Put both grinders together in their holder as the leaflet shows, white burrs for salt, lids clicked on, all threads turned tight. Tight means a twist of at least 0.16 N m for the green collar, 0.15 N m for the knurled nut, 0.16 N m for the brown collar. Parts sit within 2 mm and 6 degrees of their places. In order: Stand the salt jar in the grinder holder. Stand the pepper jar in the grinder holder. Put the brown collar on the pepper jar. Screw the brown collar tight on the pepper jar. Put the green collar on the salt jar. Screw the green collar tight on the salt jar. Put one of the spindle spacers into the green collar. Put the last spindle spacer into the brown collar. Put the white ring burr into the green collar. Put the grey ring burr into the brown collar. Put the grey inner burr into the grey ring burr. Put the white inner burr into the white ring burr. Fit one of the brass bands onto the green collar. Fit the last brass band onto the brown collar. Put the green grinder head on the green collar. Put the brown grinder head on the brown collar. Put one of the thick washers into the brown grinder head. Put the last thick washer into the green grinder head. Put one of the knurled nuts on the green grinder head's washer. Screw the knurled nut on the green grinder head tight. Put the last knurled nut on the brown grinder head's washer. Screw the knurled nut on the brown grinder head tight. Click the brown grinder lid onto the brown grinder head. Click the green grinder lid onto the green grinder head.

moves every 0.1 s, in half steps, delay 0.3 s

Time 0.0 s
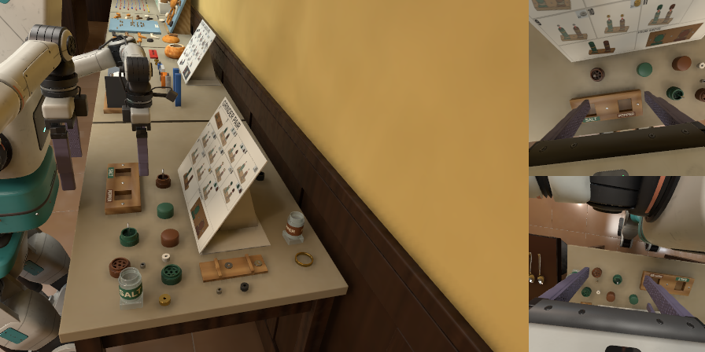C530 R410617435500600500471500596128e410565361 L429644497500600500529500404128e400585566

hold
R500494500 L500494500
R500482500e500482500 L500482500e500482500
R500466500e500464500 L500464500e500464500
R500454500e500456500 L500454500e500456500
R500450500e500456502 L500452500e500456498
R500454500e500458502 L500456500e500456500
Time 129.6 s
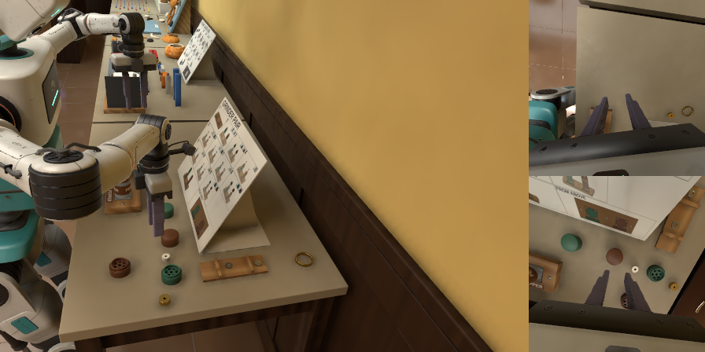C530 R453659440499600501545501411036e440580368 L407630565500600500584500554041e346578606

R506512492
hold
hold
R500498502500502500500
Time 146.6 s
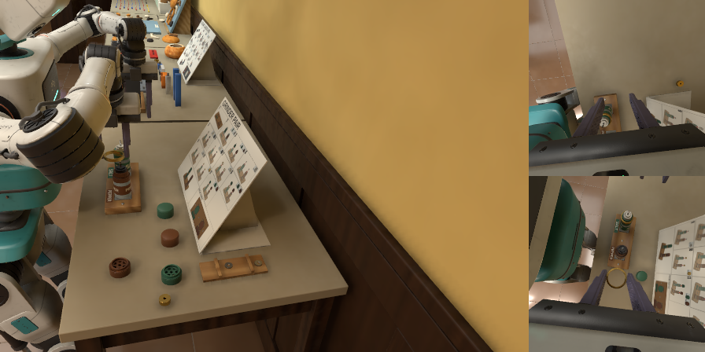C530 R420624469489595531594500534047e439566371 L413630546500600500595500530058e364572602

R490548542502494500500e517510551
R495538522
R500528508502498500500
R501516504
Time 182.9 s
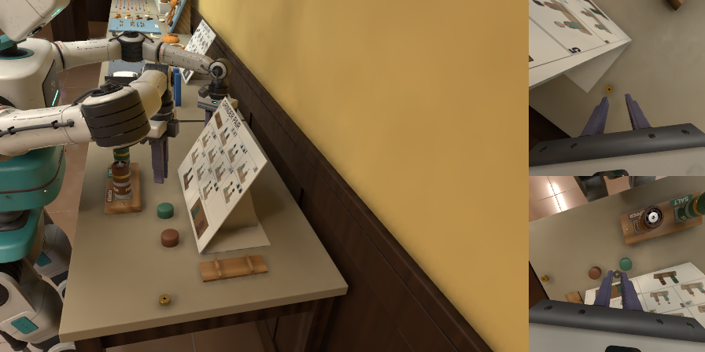C530 R446638472501600499513501599019e450564395 L474660563497600494406500534040e401584579

R420492600e482480612
R419498598e475488613 L500500500500500500500
R423500595e469494607
R434502582e467498591
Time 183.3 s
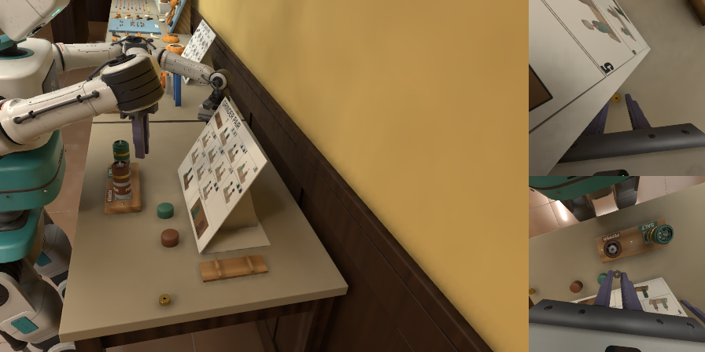C530 R429634494500600499513501599019e450559420 L476665558498600493403500523040e404587577

R447508567
R465510548
R478510528
R491506513
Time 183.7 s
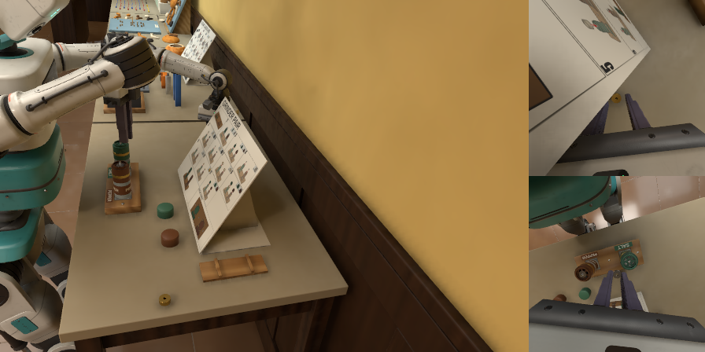C530 R413635513500600499513501599019e443557444 L476665558498600493403500523040e404587577

R497504505
R499502502
hold
hold
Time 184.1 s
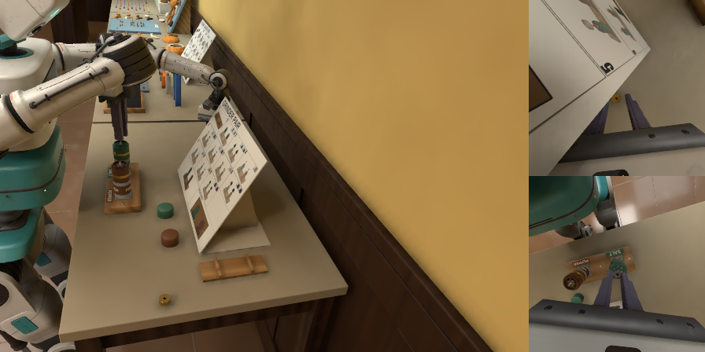C530 R408636519500600500513500599019e439558451 L476665558498600493403500523040e404587577

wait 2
R500502500
R500504502
R500508502
R500510500
R500510500
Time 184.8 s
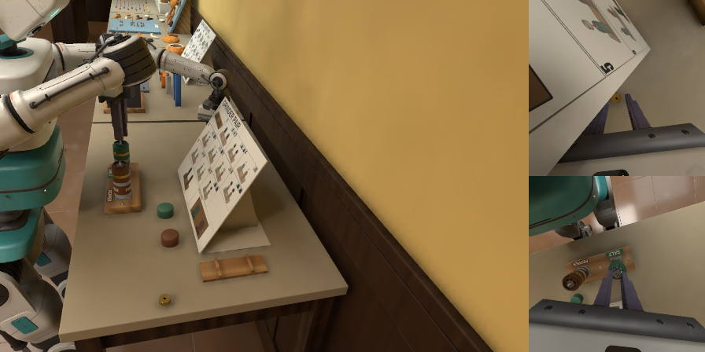C530 R408637519500600500513500599019e439558452 L476665558498600493403500523040e404587577

R500510500
R500512500
R500512500
hold
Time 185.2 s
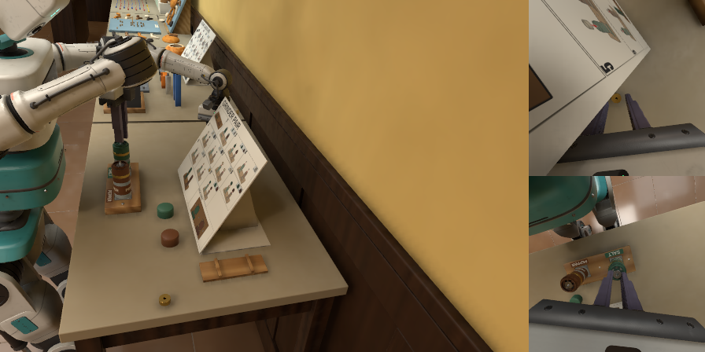C530 R408639519500600500513500599019e439559452 L476665558498600493403500523040e404587577

R500504500
hold
hold
L502512500
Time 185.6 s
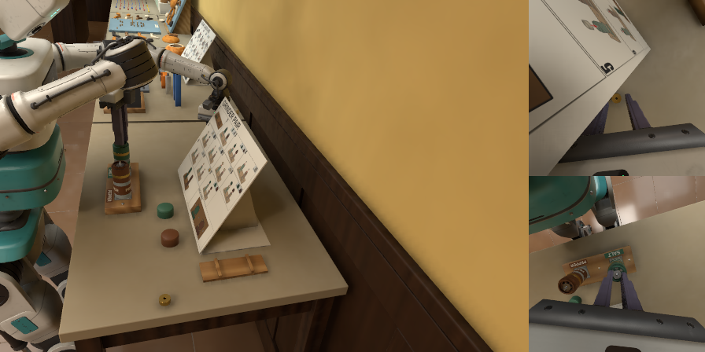C530 R408641519500600500513500599018e440560453 L476665558498600493403500523040e404587577

L502524500
L501528498
R500500500500500500512 L502522500500500500478
L500514500
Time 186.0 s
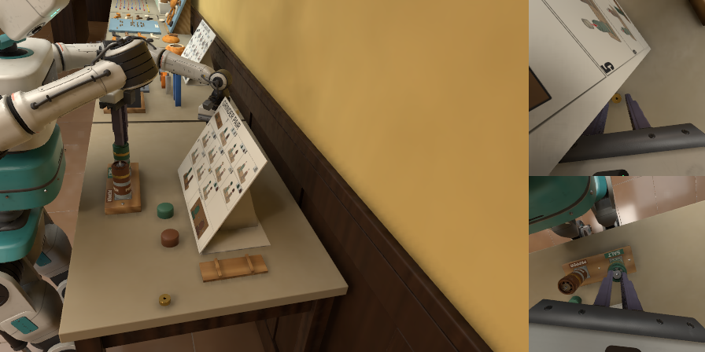C530 R408641519500600500513500599018e440560453 L476666558498600493403500523040e404587576

hold
hold
hold
hold
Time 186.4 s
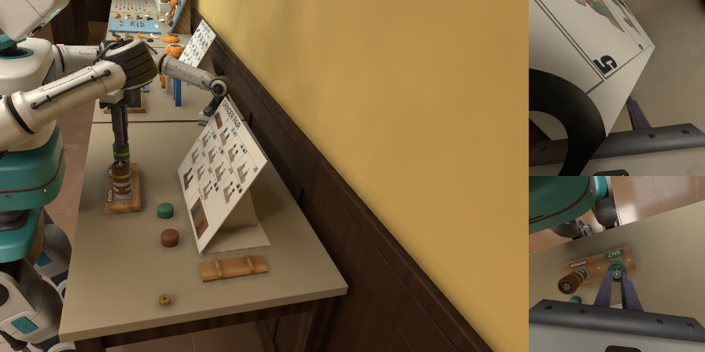C530 R408641519500600500513500599018e440560453 L476671558498600493403500523040e405590576

R500498500500500500510 L500498502
R503492497 L498490507
R510484489 L495478514
R525484467 L482464529
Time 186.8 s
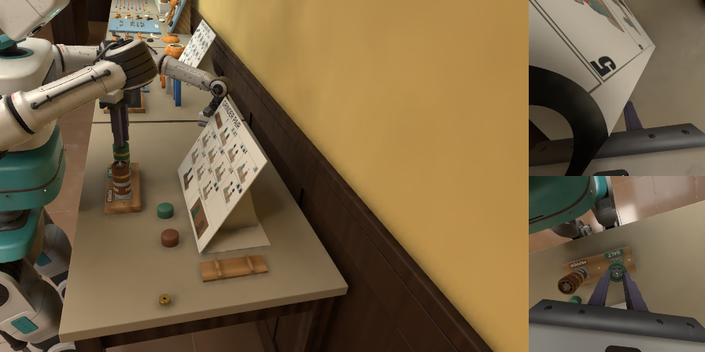C530 R408641519500600500513500599030e440560453 L476671558498600493403500523024e405590576

R542488444 L467454541
R561496423500498500500 L443446537
R573506406e538502394 L418444520
R578512398498498500500e531506383 L403442501
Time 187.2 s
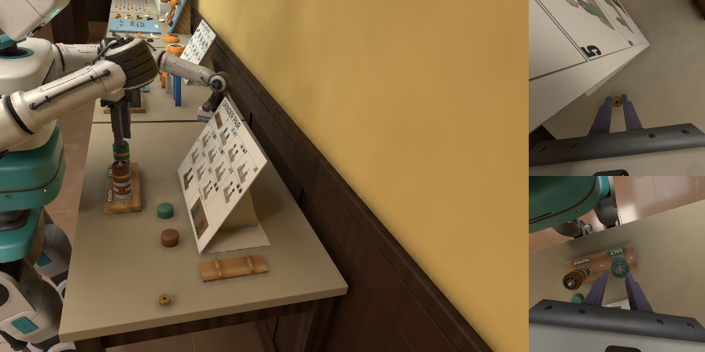C530 R411638516500600500513500599040e442559448 L474667562498600493403500523024e402588579

R580512398e522514383 L397442484500504502500e420464551
R582512397498498500500e514518381 L399446465499514502500e433468535
R579512396 L406450447499522504500
R575514395498498499500 L414454429499532504500
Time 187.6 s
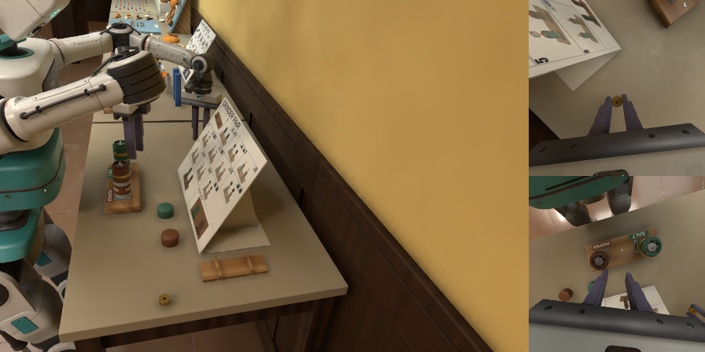C530 R426639496500600501511499599040e449559425 L458654566500600493403501523024e387580593

R570516392498498499500 L422456416499540502500
R557522389e473524393 L424458410499544502500
R543530384498498499500 L423458408500546502500
R536532380 L423464408500546502500
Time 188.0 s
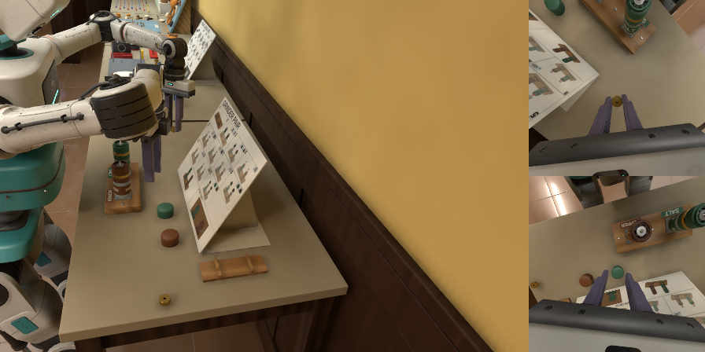C530 R444642473500600501510499600040e451565399 L437643555498600494408501538024e374574599

R529536377498498500500 L424474410499544502500
R527536378498498500500 L433490420499540504500e531476476
R528536380 L444502433499532504500
R528536380498498499500 L463508451499522502500
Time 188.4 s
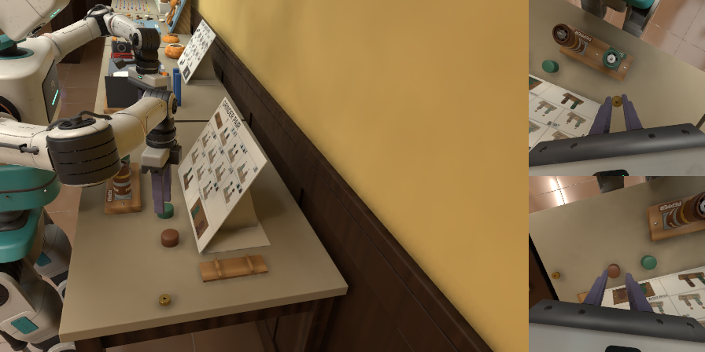C530 R454648448500600501508499600040e442572373 L420634536497600496426501567024e375569597

R526536380 L478510470498514500500
R522538391498498500500 L488508486498508500500
R521538408 L494504493
R516530440
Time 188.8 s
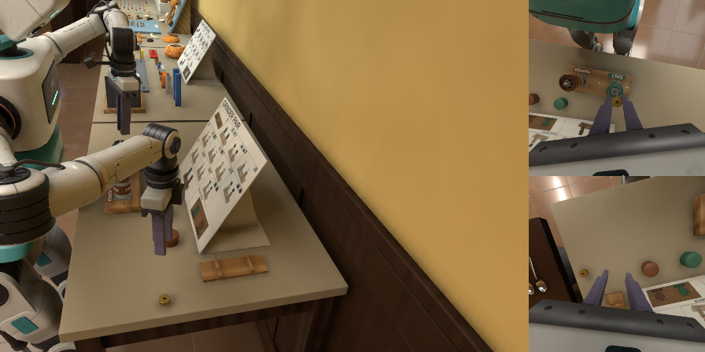C530 R460656420500600501507499600040e426582353 L408634521495600497444499583024e381565592

R509522469
R503512489
hold
hold
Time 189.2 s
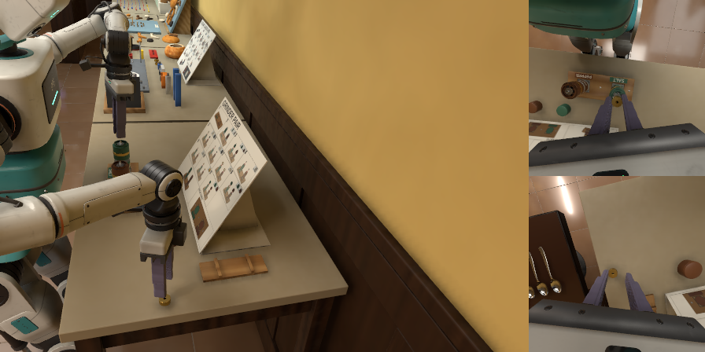C530 R465664401499600501506500600040e415587345 L407635519494600496447500585024e383566591

hold
L500502500
L500506500
L498510500
L498510500
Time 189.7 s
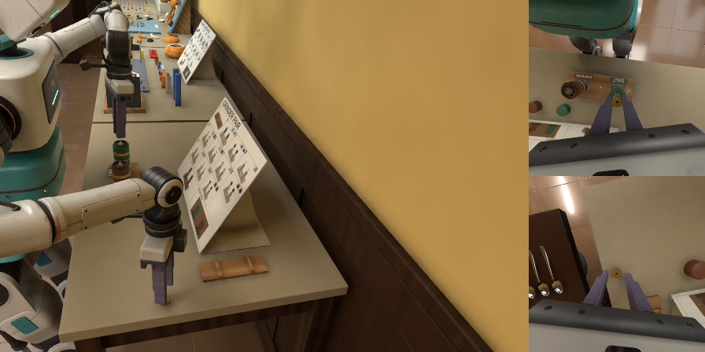C530 R465665399500600500506500600040e414588345 L407635519494600496447500585024e383566591

L500510500
L500510500
L500510500
L500510500
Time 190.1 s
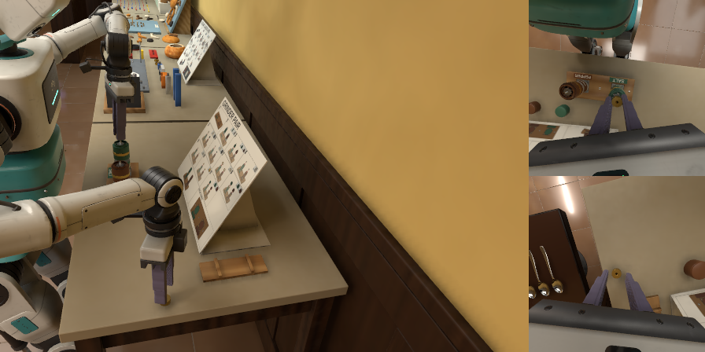C530 R465665399500600500506500600040e414588345 L407636519494600496447500585024e383567592

L500512500
hold
hold
L500500500
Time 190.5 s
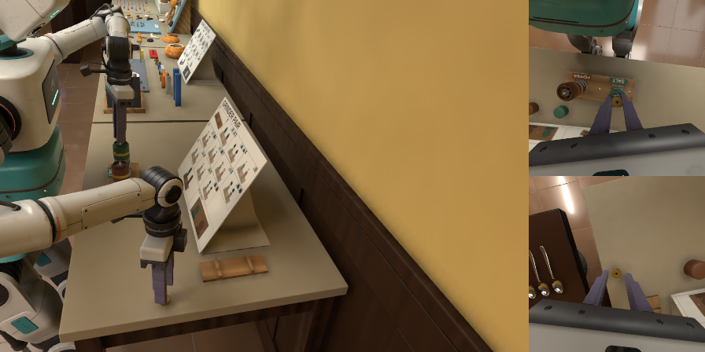C530 R465665399500600500506500600040e414588345 L407639519494600496447500585024e383568592

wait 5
L502500501500500500510
hold
L500500502501500498500
L500498500504500493500
L502498500504500493500
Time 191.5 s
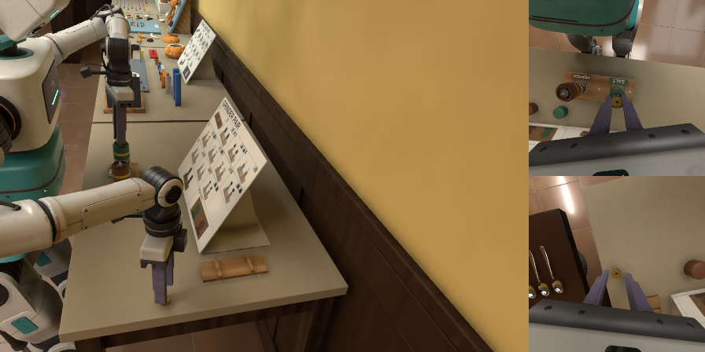C530 R465665399500600500506500600040e414588345 L407640519494600496447500585023e384568592

L502500500504500493500
hold
hold
hold
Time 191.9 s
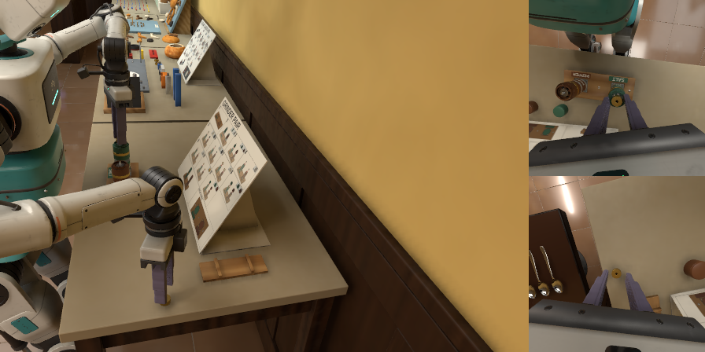C530 R465665399500600500506500600040e414588345 L407639519498600499447500585033e384567591

L500500500500500500482
hold
hold
hold
hold
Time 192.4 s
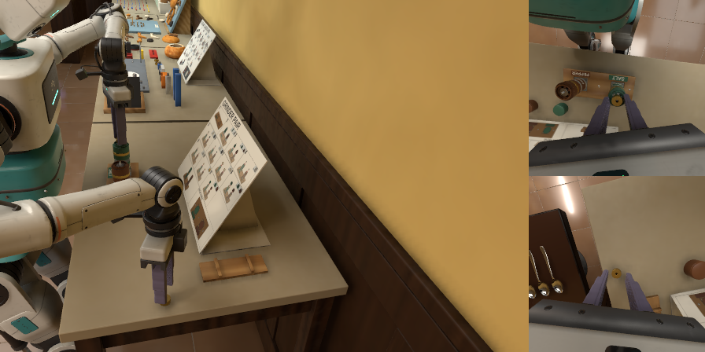C530 R465665399500600500506500600040e414588345 L407639519500600500447500585033e384566591

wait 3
L500500500500536500500
L500500500500574500500
L500500500500594500500
L500500500500602500500e504514501
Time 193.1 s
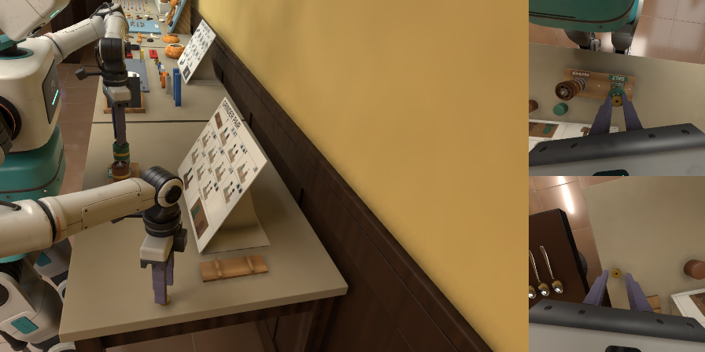C530 R465665399500600500506500600040e414588345 L407639519500600500450500587023e384566591

L500500500500604500500
L500500500500604500504
L500500500500606500500
L500500500500606500500e504514501
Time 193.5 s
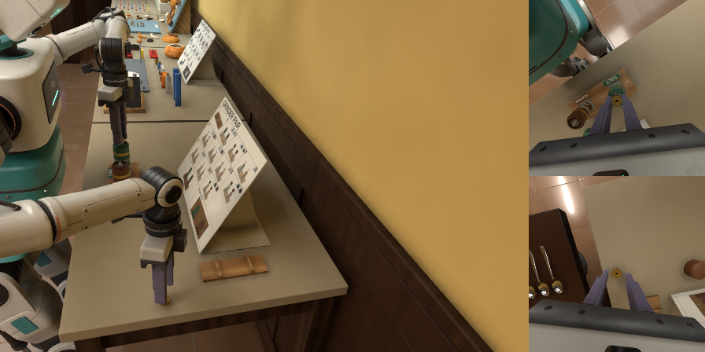C530 R465665399500600500506500600040e414588345 L407639519500600500521500598023e385570591

L500500500500606500500
L500500500500606500500
L500500500500606500500e502512501
L500500500500606500500
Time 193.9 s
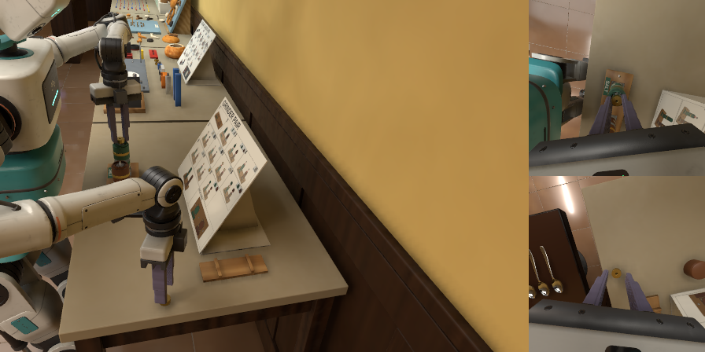C530 R465665399500600500506500600040e414588345 L407639519500600500586500552023e386574591

L500500500500604500500
L500500500500604500500
L498500500500606500500e503510497
L498500500500606500500
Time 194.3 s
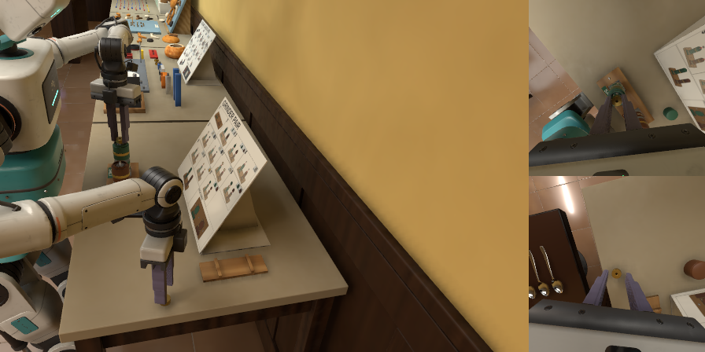C530 R465665399500600500506500600040e414588345 L407639519500600500596500473023e387577592

L500500500500606500500
L500500500500606500500
L500500500500606500500e503510497
L500500500500606500500
